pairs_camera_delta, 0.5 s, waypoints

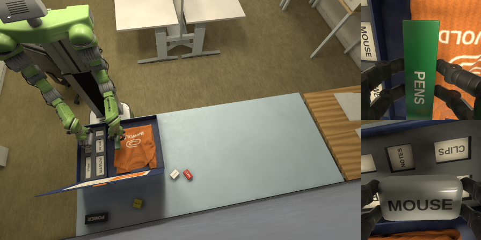R -659 138 1399, -2 45 89, -5 -89 45, 94, tips 18 -56 147, 18 55 147, -18 55 146, -18 -56 147. L -448 124 1390, -17 49 85, 97 -7 24, 31, tips 18 23 146, 18 -24 146, -18 -24 146, -18 23 146. Base. Camera 1459, 2 -42 -91

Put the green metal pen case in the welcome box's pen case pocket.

R: position x=+38 y=+19 z=+11 rotation rx=+1.7 ry=-3.2 rz=-6.8 grip=-15 thumb thumb_x=+0 thumb_y=+15 thumb_z=+0 index index_x=+0 index_y=-22 index_z=+0 middle middle_x=+0 middle_y=-24 middle_z=+0 ring ring_x=+0 ring_y=+24 ring_z=+0 | L: position x=+1 y=+0 z=+0 grip=-15 thumb thumb_x=+0 thumb_y=-12 thumb_z=-4 index index_x=+0 index_y=+16 index_z=-5 middle middle_x=+0 middle_y=+16 middle_z=-5 ring ring_x=+0 ring_y=-16 ring_z=-5 | base forward=+1 left=+0 turn_left=+0.0
